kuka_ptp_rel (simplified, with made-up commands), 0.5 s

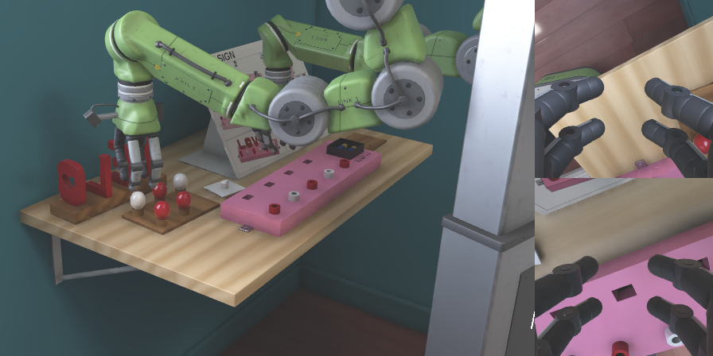R joints -15 9 65 19 141 119 -110, 547 -64 92, -8 0 -100, -9 -100 1, 36, tips 18 -26 147, 18 26 147, -18 26 147, -18 -26 147. L joints 33 -27 86 54 119 149 -107, 404 405 177, 0 0 -100, 97 -23 0, 30, tips 18 23 147, 18 -23 147, -18 -23 147, -18 23 147. Torso joints 760. Base. Camera -692 1073 732, 68 -61 -40, -65 -76 4

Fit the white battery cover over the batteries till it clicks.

R: PTP_REL {A1 -10.61, A2 14.35, A3 -16.58, A4 -3.06, A5 9.21, A6 -17.42, A7 -21.74}
R: GRIP(36.2)
L: PTP_REL {A1 0.00, A2 -0.13, A3 0.09, A4 0.08, A5 -0.02, A6 0.03, A7 -0.02}
L: GRIP(30.0)
